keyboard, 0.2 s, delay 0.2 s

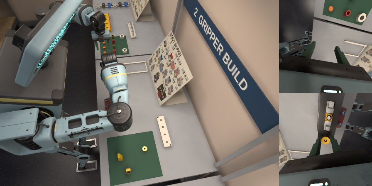R -129 815 617, 0 100 0, -86 0 -51, 32. L -226 801 938, 1 100 0, 98 -1 18, 64. Base. Camera 971, 2 82 57, 100 -3 0

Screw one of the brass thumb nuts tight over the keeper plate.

R> q24
